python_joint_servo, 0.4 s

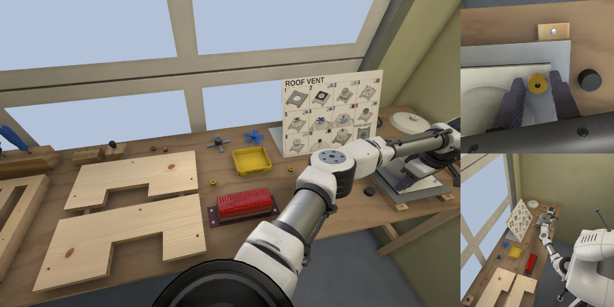R joints 39 82 74 48 -73 -96 -101, 565 -606 63, 0 0 -100, -28 96 0, 31. Torso joints 664. Base. Camera 249 -7 606, 68 -6 -73, -9 -100 0
arm.servo_j([0.679, 1.434, 1.287, 0.833, -1.277, -1.679, -1.761])
arm.gripper.move(0.031)
torso.move(0.664)
base.move(0.000, 0.000, 0.000)

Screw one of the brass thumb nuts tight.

arm.servo_j([0.685, 1.416, 1.239, 0.837, -1.227, -1.704, -2.662])
arm.gripper.move(0.015)
torso.move(0.663)
